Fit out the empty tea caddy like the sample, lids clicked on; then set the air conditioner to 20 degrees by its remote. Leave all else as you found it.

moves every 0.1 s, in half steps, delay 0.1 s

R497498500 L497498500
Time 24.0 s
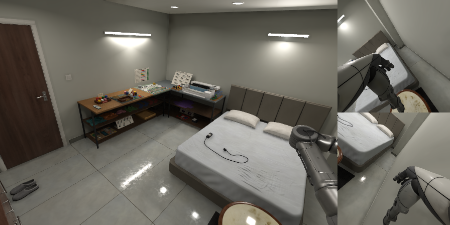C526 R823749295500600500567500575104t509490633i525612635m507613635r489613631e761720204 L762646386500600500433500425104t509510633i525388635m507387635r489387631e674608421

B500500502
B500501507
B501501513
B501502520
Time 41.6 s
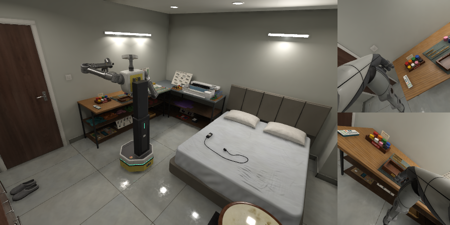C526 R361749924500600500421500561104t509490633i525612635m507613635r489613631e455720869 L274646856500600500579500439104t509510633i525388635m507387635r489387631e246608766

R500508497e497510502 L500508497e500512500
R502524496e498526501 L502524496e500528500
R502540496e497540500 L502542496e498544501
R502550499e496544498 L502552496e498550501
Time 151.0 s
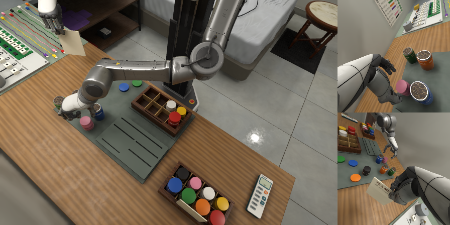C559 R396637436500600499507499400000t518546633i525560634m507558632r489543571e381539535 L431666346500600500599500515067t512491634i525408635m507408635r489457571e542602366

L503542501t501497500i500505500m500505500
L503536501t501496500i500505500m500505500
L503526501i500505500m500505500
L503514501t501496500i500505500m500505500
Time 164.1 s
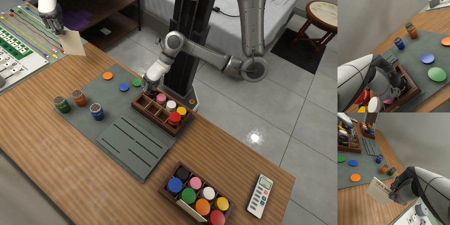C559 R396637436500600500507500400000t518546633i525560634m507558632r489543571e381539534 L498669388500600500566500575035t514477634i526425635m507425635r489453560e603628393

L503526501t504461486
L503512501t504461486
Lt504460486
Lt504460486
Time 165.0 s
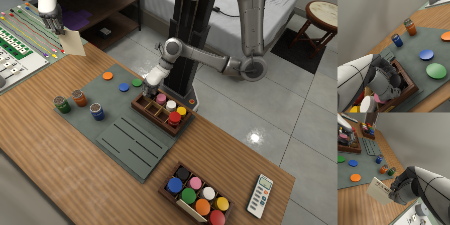C559 R396637436500600500507500400000t518546633i525560634m507558632r489543571e381539534 L498674388500600500566500575037t514478634i526425635m507425635r489453560e603629394

Li500499500
Lt500500499m500499500
Lt500502500i500497500m500498500
Lt499505500i500493500m500493500r500501503
Lt499507500i499490500m500490500r500503506
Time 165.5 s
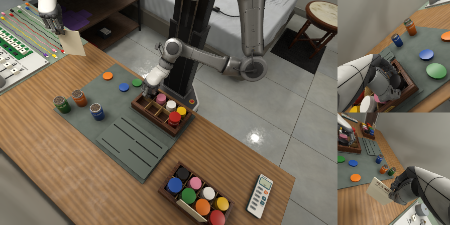C559 R396637436500600500507500400000t518546633i525560634m507558632r489543571e381539534 L498674388500600500566500575045t513481634i527420636m507421635r489453561e603629394

L501488502t499508500i499490500m500489500r500503507e496494488
L499472503t499508500i499490500m500490500r500502507
L487470509t499508500i500492500m500492500r500501505
L468482517
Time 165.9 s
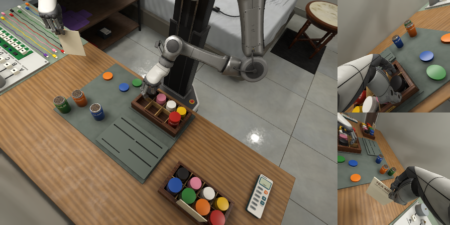C559 R396637436500600500507500400000t518546633i525560634m507558632r489543571e381539534 L497670389500600500566500575068t512491634i526407636m507407635r489457570e601629393

L446496530r500500502
L426502541e413532511
L414504547e401532515
L410506550e397528520
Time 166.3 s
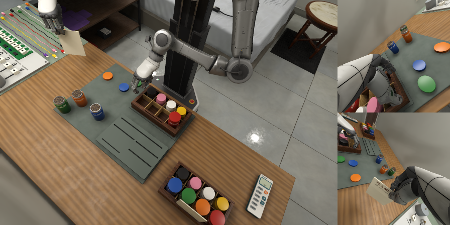C559 R396637436500600500507500400000t518546633i525560634m507558632r489543571e381539534 L483670397500600500566500575073t511494634i526405636m507405635r489457571e585635395

L411508551e399524523
L411506551e402518526
L412506548e404512530
L412506548e405508531
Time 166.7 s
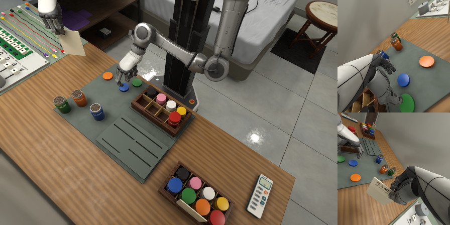C559 R395637436500600500507500400000t518546633i525560634m507558632r489543571e381539534 L464672407500600500566500575073t511494634i526405636m507405635r489457571e564639401

L412506548e408502532
L412506548e408498536
L421504544e421494533
L437504536e436492527
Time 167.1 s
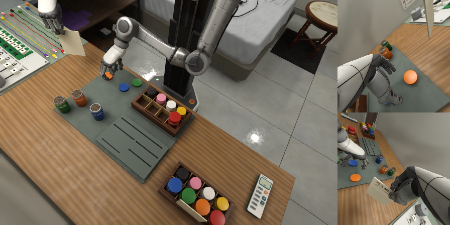C559 R395637436500600500507500400000t518546633i525560634m507558632r489543571e381539534 L445674417501600500566500575073t511494634i526405636m507405635r489457571e545639408

L461502524e459494518
L485500510
hold
L504498499501500502500
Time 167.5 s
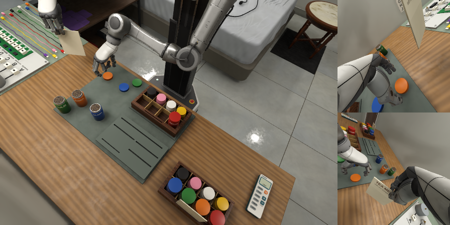C559 R396637436500600500507500400000t518546633i525560634m507558632r489543571e381539534 L440675420500600500566500575073t511494634i526405636m507405635r489457571e540638411

Lt500499500
L502508499t501495500i500503500m499504500
L501524497t501494500i500504500m499505500
L502536496t501495500i500504500m500505500
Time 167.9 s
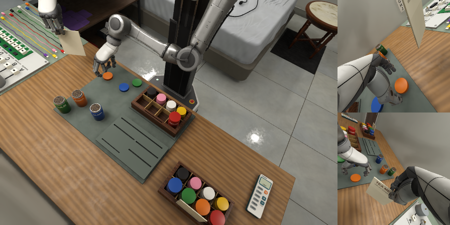C559 R395637436500600499507499400000t518546633i525560634m507558632r489543571e381539534 L439677420500600500566500575066t512490634i526408636m507408635r489457571e540639411

L503538498t501495500i500504500m500505500
L503534501t501496500i500505500m500505500
L503528501t501496500i500505500m500505500
L503518501t501496500i500505500m500505500
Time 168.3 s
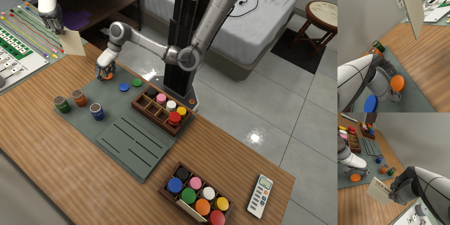C559 R396637436500600500507500400000t518546633i525560634m507558632r489543571e381539534 L439684419500600500566500575055t513485634i526413636m507414635r489457571e542640412

Lt501496500i500505500m500505500
Li500505500m500505500
Lt501496501i500506500m500505500
Lt500501500i500506500m500505500
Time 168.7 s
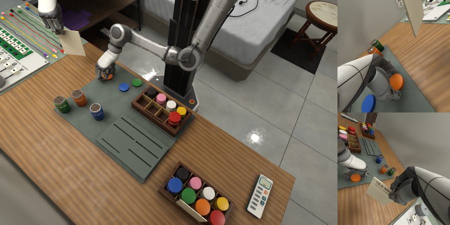C559 R395637436500600500507500400000t518546633i525560634m507558632r489543571e381539534 L439685419500600500566500575047t513482634i526419636m507418636r489457571e542640413

Li500500499m500506500
Lt500494499i499503499m500503499
Lt501483498i499506499m500504498r500500497
Lt502476496i499511499m500508497
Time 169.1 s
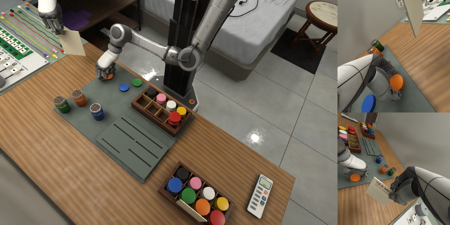C559 R396637436500600500507500400000t518546633i525560634m507558632r489543571e381539534 L439685419500600500566500575045t513481634i526420635m507420635r489457571e542640413

L503488501t502477495i499512498m500509497r500500497e494496492
L502470499t502478495i499513497m500511497r500500497e492494488
L494458485500496500500t502478495r500500497e485490489
L483458465500494500500t502478495r500500497e477484484
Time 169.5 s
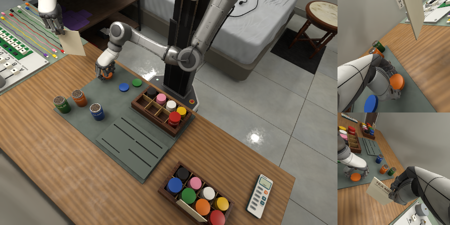C559 R396637436500600500507500400000t518546633i525560634m507558632r489543571e381539534 L439681418500600500565500576044t514480634i526421635m507421635r489457566e541639411

L473458446500490500500t502478495r500500497e466478479
L465452427500488500500t502478496i498512498r500499497e459472475
L460446421500486500500t502478496r500499497e455466473
L460444418498486501500t502478496e451462471
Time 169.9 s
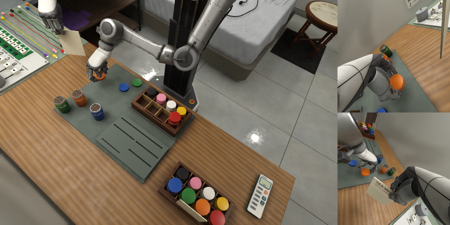C559 R395637436500600500507500400000t518546633i525560634m507558632r489543571e381539534 L433673406500600501560499580044t514480634i526421635m507421635r489456563e536635407

L460444418498484501500t502477495r500499498e451460471
L459446416498484501500t502477495
L462446420498486501500t502477495r500499499
L462448424498488501500t502477495r499498499
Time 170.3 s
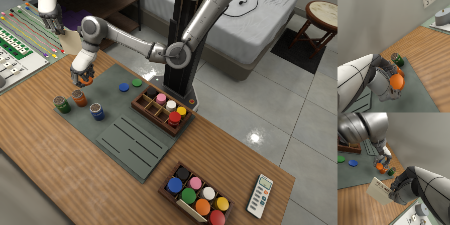C559 R395637436500600500507500400000t518546633i525560634m507558632r489543571e381539534 L423661387500600501550500587044t514480634i526421635m507421635r489455561e523625400

L467460435498488501500t502477495
L477480453498490501500t502477495
L490506471t502477495
L499530488t502477495e496496501
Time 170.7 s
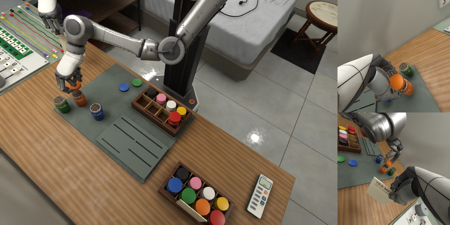C559 R395637436500600500507500400000t518546633i525560634m507558632r489543571e381539535 L417656377500600501544500590044t514480634i526421635m507421635r488453560e518620398

L503532498t502477495e499500503
L503518501t502477495e497500502
Lt502477495
Lt502477495
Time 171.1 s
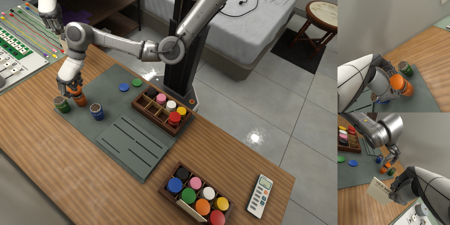C559 R396637436500600500507500400000t518546633i525560634m507558632r489543571e381539535 L417661376500600500544500590044t514480634i526421635m507421635r488453560e518620399

Lt502477495
L504502499501500502500t502477495
L504512499505500504500t502477495
L503518498t502477495
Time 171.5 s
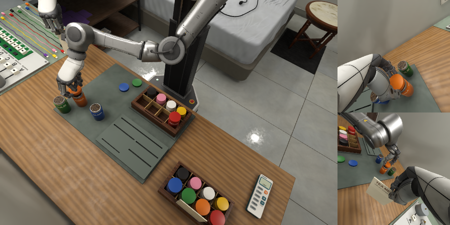C559 R395637436500600499507499400000t518546633i525560634m507558632r489543571e381539535 L417662376499600501544499590044t514480634i526421635m507421635r488453560e518620399

L503518501t502477495
L503516501501500502500t502477495
L503514501t502477495m499510497
L503510501t502477495
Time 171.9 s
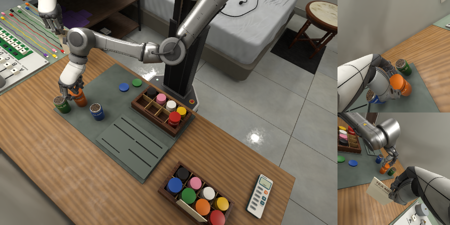C559 R395637436500600499507499400000t518546633i525560634m507558632r489543571e381539535 L417666376498600503544499590044t514480634i526421635m507421635r488453560e519621399

Lt502477495m499509498
Lt502478495
Lt502478495i498513497
Lt502478495
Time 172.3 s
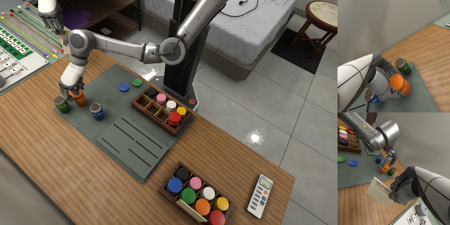C559 R395637436500600500507500400000t518546633i525560634m507558632r489543571e381539535 L417667376498600503544499590044t514480634i526420635m506420635r488453560e519621400

L503498501t503466490i498519495m500516495r500501501
L504500499498500501500t504460487i498522494m500519494
L504506499t504458486i497523494m500520493
L503510501t504458486
L503518501t504458486r500499499
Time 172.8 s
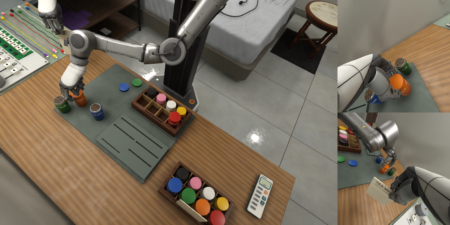C559 R396637436500600499507499400000t518546633i525560634m507558632r489543571e381539535 L417668375497600502544500590043t514480634i526421635m506421635r488454561e519622400

L504528499t504458486
L506532501t504458486m500519494
Lt505458485m500519493
Lt505458485
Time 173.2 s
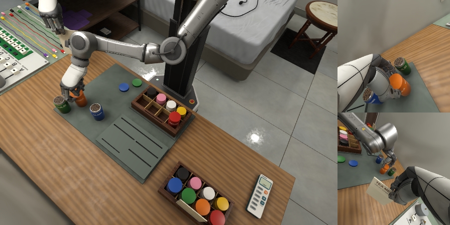C559 R396636436500600499507499400000t518546633i525560634m507558632r489543571e381539534 L417670376497600501544500590042t514480634i526422635m506422635r488453560e519622401

Lt505458485
Lt505458486
L504506499t505458486
L503490501500500500500t505458486
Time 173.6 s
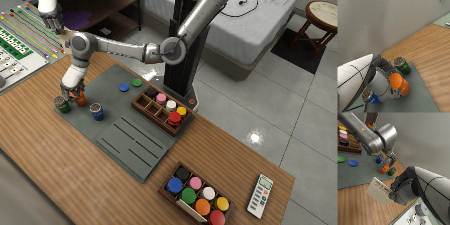C559 R396637436500600499507499400000t518546633i525560634m507558632r489543571e381539534 L417669376497600502544500590042t514480634i526422635m506422634r488453560e519622401

L503466501t505458486
L504442502t505458485e496486483
L508420502t505458485e494480477
L514408500t505458485e496478476
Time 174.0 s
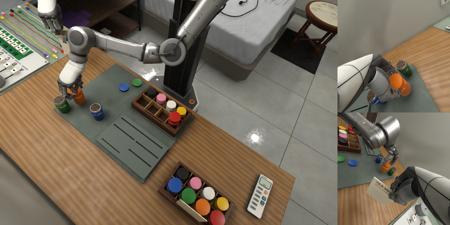C559 R395637436500600500507500400000t518546633i525560634m507558632r489543571e381539535 L417660376496600501545501590042t514480634i526422635m506422634r488453560e519621398

L535416495500502500500t505458485
L559438491499504498500t505458486
L585462485499506498500t505458486m500520493e565506453
L602478483501508497500t505458486e586504441
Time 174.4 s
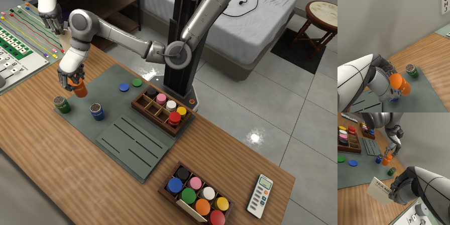C559 R395637436500600499507499400000t518546633i525560634m507558632r489543571e381539535 L427646374496600500547502588042t514480634i526421635m506422635r488453560e527621391

L613486481501508497500t505458486e596510449
L617488483501508497500t505458486e597514465
L612486483501508497500t505458486e598512474
L614488482501510497500t505458486e601508477
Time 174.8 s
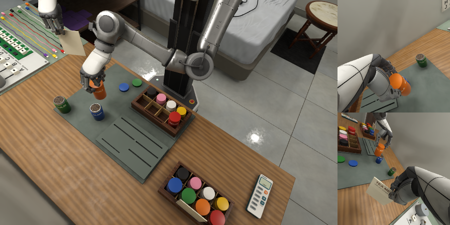C559 R396636436500600499507499400000t518546633i525560634m507558632r489543571e381539535 L450643370496600500552502585042t514480634i526421635m507422635r488453560e549624382

L614490482501510497500t505458486e603506480
L614488482501508497500t505458486e605500483
L614488482501508497500t505458486e605492486
L614486482501508497500t505458486
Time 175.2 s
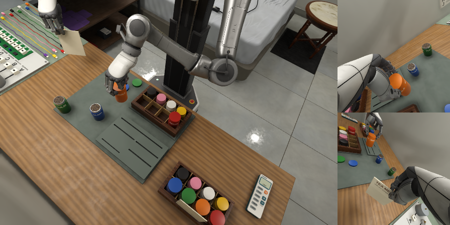C559 R396637436500600500507500400000t518546633i525560634m507558632r489543571e381539535 L470641367497600500557502582042t514480634i526421635m507422635r488453560e566625380

L614488482501508497500t505458486
L614488482501508497500t505458486
L614488482501508497500t505458486e614480514
L614488482501508497500t505458486e616472520
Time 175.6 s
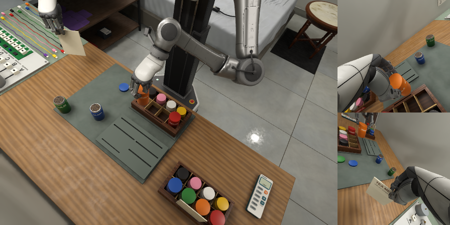C559 R396637436500600499507499400000t518546633i525560634m507558632r489543571e381539535 L496639363498600500562501578042t514480634i526421635m507422635r488453560e596621380

L599492485501508497500t505458486
L579498487499506498500t505458486
L550514492499504498500t505458486
L525534497t505458486
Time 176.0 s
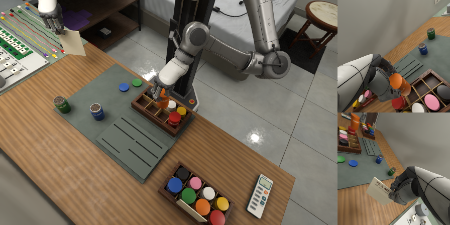C559 R396636436500600499507500400000t518546633i525560634m507558632r489543571e381539535 L512638360499600499566501575042t514480634i526421635m507422635r488453560e612616384

L510534500t505458486
L503516501t505458486
Lt505458486
Lt505458486
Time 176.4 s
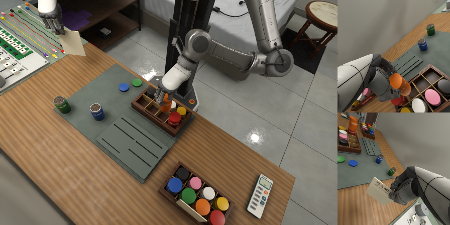C559 R396637436500600500507500400000t518546633i525560634m507558632r489543571e381539534 L514644360500600500566500575042t514480634i526421635m507422635r488453560e616616387

Lt505458486
L501502502501500502500t505458486
L502506499502500506500t505458486
L502518499t505458486
L503532501t505458486
